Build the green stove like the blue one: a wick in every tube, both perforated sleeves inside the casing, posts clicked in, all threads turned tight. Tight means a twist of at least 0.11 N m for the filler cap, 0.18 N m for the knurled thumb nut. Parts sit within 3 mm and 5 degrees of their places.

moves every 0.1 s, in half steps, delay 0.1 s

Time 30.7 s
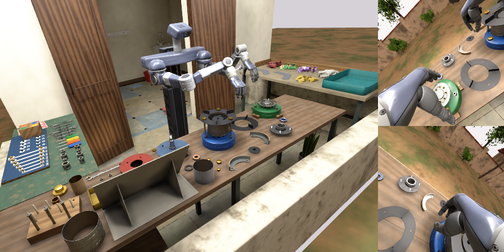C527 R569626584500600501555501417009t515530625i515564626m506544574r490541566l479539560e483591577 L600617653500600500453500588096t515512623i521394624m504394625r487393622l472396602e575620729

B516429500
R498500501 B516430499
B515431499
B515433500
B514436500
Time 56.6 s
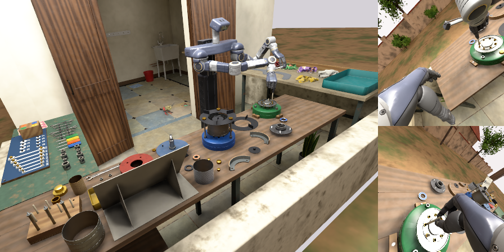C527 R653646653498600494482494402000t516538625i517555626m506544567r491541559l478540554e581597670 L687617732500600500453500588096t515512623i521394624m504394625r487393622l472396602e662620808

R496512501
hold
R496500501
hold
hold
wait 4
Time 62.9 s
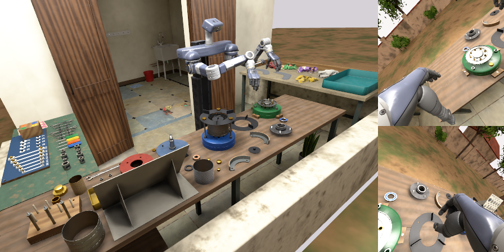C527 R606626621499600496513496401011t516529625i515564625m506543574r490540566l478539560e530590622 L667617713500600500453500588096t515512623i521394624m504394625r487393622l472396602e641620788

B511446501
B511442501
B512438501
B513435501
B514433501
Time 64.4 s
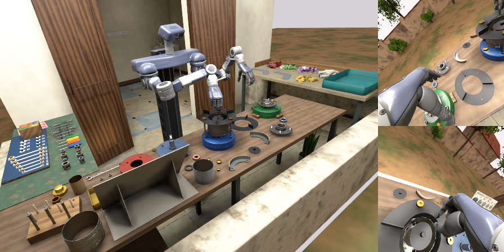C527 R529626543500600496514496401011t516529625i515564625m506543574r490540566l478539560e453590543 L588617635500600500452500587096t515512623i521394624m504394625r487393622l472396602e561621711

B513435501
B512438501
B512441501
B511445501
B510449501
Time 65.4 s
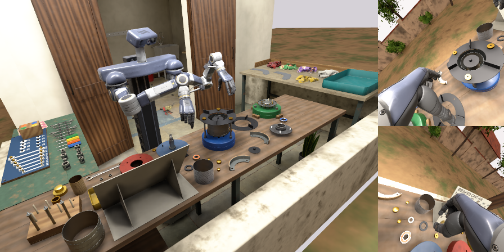C527 R489626502500600497515497401011t516529625i515564625m506543574r490540566l478539560e414590502 L548617595500600500451500587096t515512623i521394624m504394625r487393622l472396602e521621671

B504478500
B503483500
B502488500
B502493500
hold
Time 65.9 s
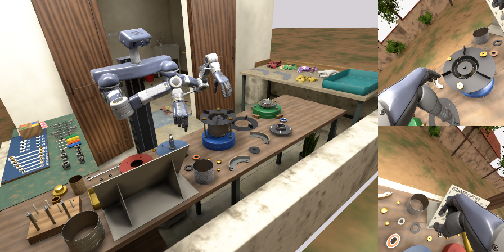C527 R483626496500600496515497401011t516529625i515564625m506543574r490540566l478539560e408590496 L542617589500600500451500587096t515512623i521394624m504394625r487393622l472396602e515621665

hold
hold
hold
hold
hold
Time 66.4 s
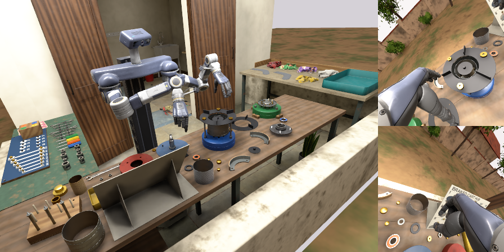C527 R484626497500600496515496401011t516529625i515564625m506543574r490540566l478539560e408590496 L542617590500600500451500587096t515512623i521394624m504394625r487393622l472396602e515621664

hold
hold
hold
R470504488500502500500e473500486
R441510474e443488474
R417516463500504500500e418490468
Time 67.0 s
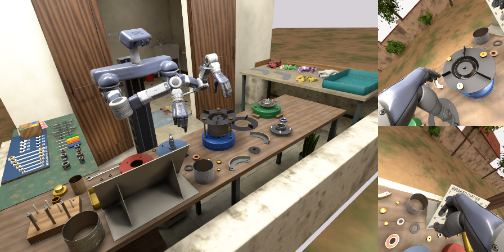C527 R480627495500600496514497401011t516529625i515564625m506543574r490540566l478539560e402589493 L542617590500600500451500587096t515512623i521394624m504394625r487393622l472396602e515620664

R403518460500506500500e407504469
R400518457502506501500e403516476
R400518457502506501500e399518483 Le505504497
R400518457500506500500e397520489
R402516457500506500500e397512497
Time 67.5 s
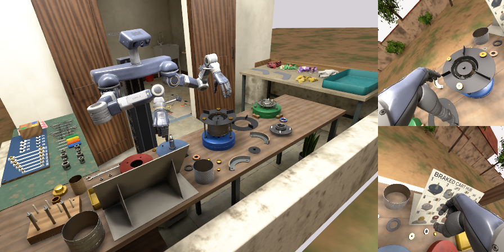C527 R454632483500600497510497401011t516529625i515564625m506543574r490540566l478539560e375592487 L542617589500600500451500587096t515512623i521394624m504394625r487393622l472396602e515621664

R400516457502506501500e393514507
R398512456502506501500e394512515
R398508454500506500500e396512524
R400506455500506500500e401510531
R400502457500506500500e405510539
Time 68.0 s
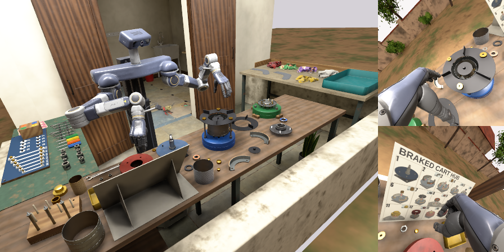C527 R428636471500600498504498400011t516529625i515564625m506543574r490540566l478539560e346596493 L542617589500600500451500587096t515512623i521394624m504394625r487393622l472396602e515621664

R398502456500506500500e407510546
R398500456500506500500e416508550
R400498457500506500500e426520553
R400498457500506500500e434524555
R400500455500506500500
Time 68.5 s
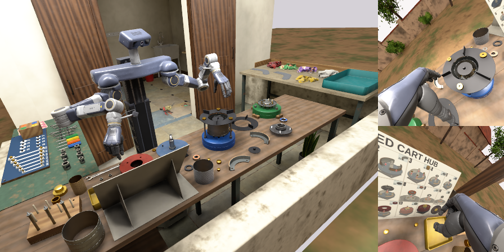C527 R401636458500600498499498400011t516529625i515564625m506543574r490540566l478539560e323600507 L542617589500600500451500587096t515512623i521394624m504394625r487393622l472396602e515621664

R400500455500506500500
R400502457502506501500e456508550
R402510457502506501500e463506546
R402516457500506500500e467512545
R404524458498506499500e475520541
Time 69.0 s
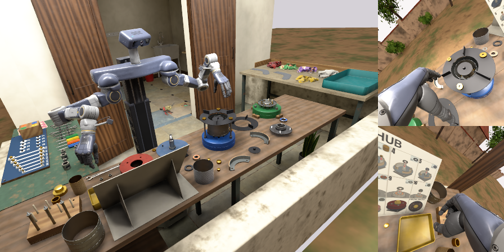C527 R374638446500600500493500400011t516529625i515564625m506543574r490540566l478539560e312603520 L542617589500600500451500587096t515512623i521394624m504394625r487393622l472396602e515621664

R404530458500506500500e484520531
R405536460500506500500e489520524
R409540461500506500500e492520521
R409542461e496518515
R409542461498506501500e500518508
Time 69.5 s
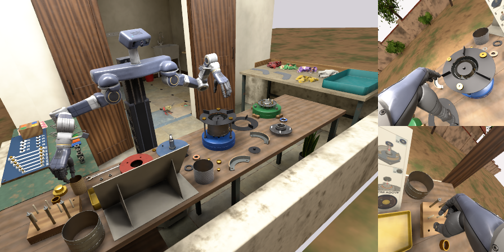C527 R348647434500600500488500401011t516529625i515564625m506543574r490540566l478539560e309608527 L542617589500600500451500587096t515512623i521394624m504394625r487393622l472396602e515621664

R409542461499508502500e504518501
R413538462500506500500e505512497
R428532468
R446524477498504499500
R472512488
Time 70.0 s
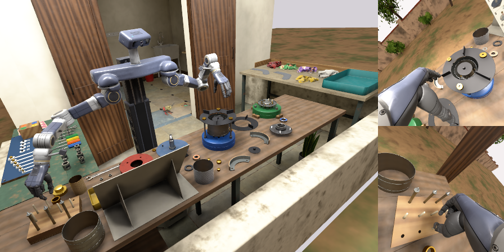C527 R326658424501600501484501401011t516529625i515564625m506543574r490540566l478539560e310612526 L542617589500600500451500587096t515512623i521394624m504394625r487393622l472396602e515621664

R490502497
hold
R499498502
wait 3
R501498502
R503498503
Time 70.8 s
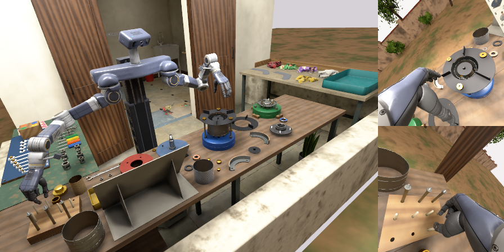C527 R323659423500600500482500402011t516529625i515564625m506543574r490540566l478539560e310612526 L542617589500600500451500587096t515512623i521394624m504394625r487393622l472396602e515621664

R503498503
hold
hold
R491508516
R483516526
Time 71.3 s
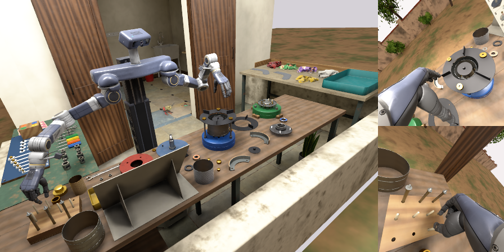C527 R324659423500600500483500402011t516529625i515564625m506543574r490540566l478539560e310613527 L542617589500600500451500587096t515512623i521394624m504394625r487393622l472396602e515621664

R483524524
R490528514
R496532507e501510504
R498530501
R499518502
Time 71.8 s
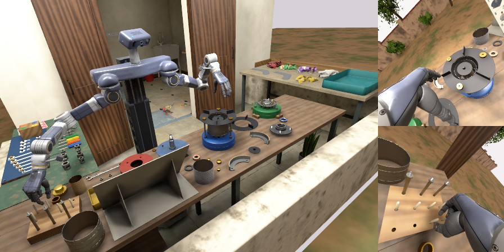C527 R321667427500600500482500402011t516529625i515564625m506543574r490540566l478539560e309617530 L542617589500600500451500587096t515512623i521394624m504394625r487393622l472396602e515621664

R501506502
hold
hold
hold
Rt499506499i500496500
Rt499507499i500495500
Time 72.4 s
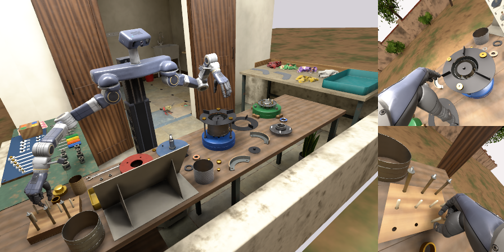C527 R321669427500600500482500402009t515530625i515564625m506543574r490540566l478539560e309618530 L542617589500600500451500587096t515512623i521394624m504394625r487393622l472396602e515621664

Ri501495500
Rt500504500i500495500
Rt500503500i500495500
Rt500503500i500495500
Rt500504500i501494500
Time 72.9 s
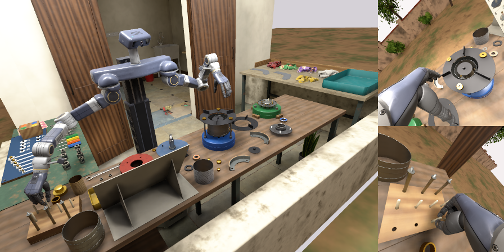C527 R321669427500600500482500402000t515537624i516556626m506544574r490540566l478539560e309617530 L542617589500600500451500587096t515512623i521394624m504394625r487393622l472396602e515621664

Rt501503499i501496498
Rt501505498i501494497m500500497r500501498l501501498
Rt501506498r500500497
Rt501508498i501493498m500500497r500500497l501500497
Rm500500497r500500497l500500497
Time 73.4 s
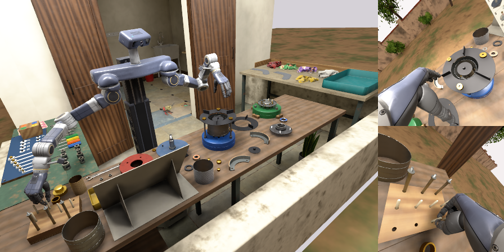C527 R321669427500600500482500402000t515537624i516555625m506544571r490540563l479539557e309617530 L542617589500600500451500587096t515512623i521394624m504394625r487393622l472396602e515621664

Rm500500497r500500497
R499494502
R499474502m500500498r500501498l500501498
R499452502
R499440502
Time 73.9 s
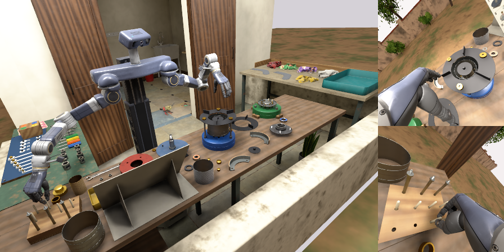C527 R321664427500600500482500402000t515538624i516555626m507544567r490541560l478540554e309615530 L542617589500600500451500587096t515512623i521394624m504394625r487393622l472396602e515621664

R499436502e491464494
R499432502
R499432502
R499442502
R500454500
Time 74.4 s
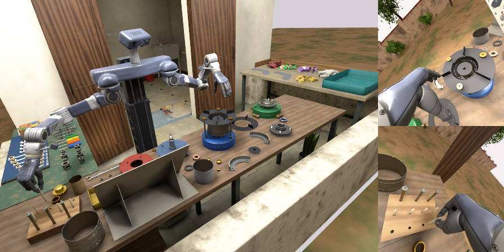C527 R321647427500600500482500402000t515538624i516555626m507544567r490541559l478540554e307607529 L542617589500600500451500587096t515512623i521394624m504394625r487393622l472396602e515621664

R500472500
R499488502
hold
hold
hold
B499503500
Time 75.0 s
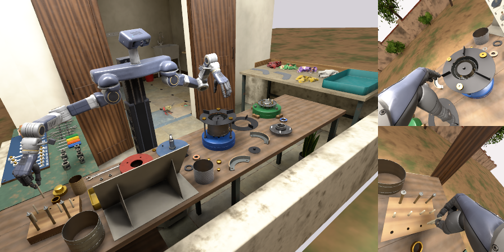C527 R321643427500600500482500402000t515538624i516555626m507544567r490541559l478540554e307605529 L542617589500600500451500587096t515512623i521394624m504394625r487393622l472396602e515621664

B498510500
B496517500
B494523500
B492530500
B490536500
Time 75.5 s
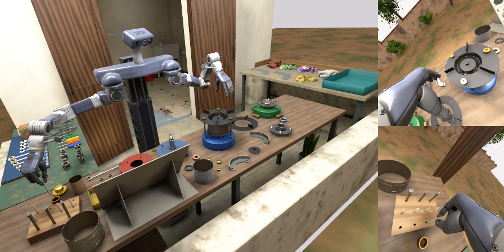C527 R327643435501600500483500402000t515538624i516555626m507544567r490541559l478540554e314605536 L548617597500600500451500587096t515512623i521394624m504394625r487393622l472396602e522621672

B489542500
B488547500
B487552500
B485556500
B484559500
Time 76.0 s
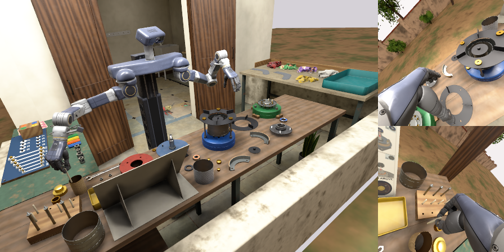C527 R345643455500600500482500402000t515538624i516555626m507544567r490541559l478540554e332605557 L566617617500600500451500587096t515512623i521394624m504394625r487393622l472396602e540621693

B484563499
B483566499
B482568500
B482569500
B482570500
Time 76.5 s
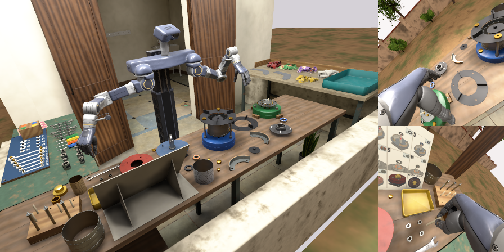C527 R369643484500600500482500402000t515538624i516555626m507544567r490541559l478540554e356605585 L591617646500600500451500587096t515512623i521394624m504394625r487393622l472396602e564621721

B482570500
B482569500
B482567500
R499500502 B483565500
B484563500
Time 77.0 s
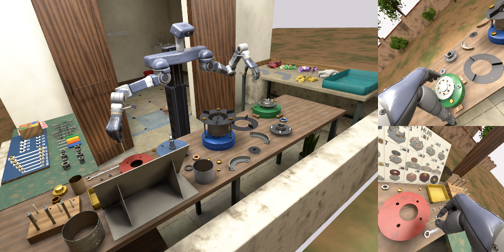C527 R395643513500600500482500402000t515538624i516555626m507544567r490541559l478540554e381606614 L616617675500600500451500587096t515512623i521394624m504394625r487393622l472396602e590621750

B485560500
B485556500
B486552500
B488547499
B490541499
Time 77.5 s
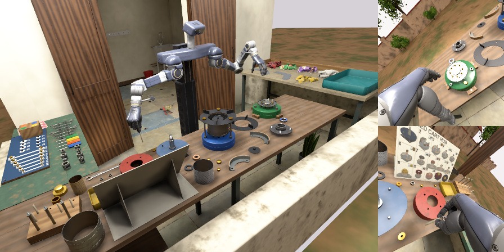C527 R415643537500600500482500402000t515538624i516555626m507544567r490541559l478540554e401606638 L637617698500600500451500587096t515512623i521394624m504394625r487393622l472396602e610621773

B491535500
B492529500
B494523500
B496517500
B497510500
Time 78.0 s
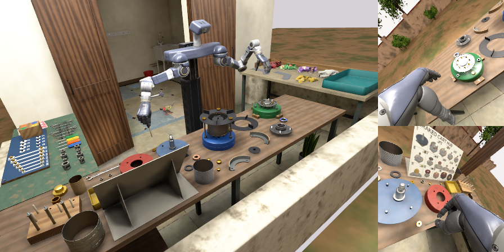C527 R425643548500600500482500402000t515538624i516555626m507544567r490541559l478540554e411606649 L647617710500600500451500587096t515512623i521394624m504394625r487393622l472396602e620621784

hold
hold
hold
hold
hold
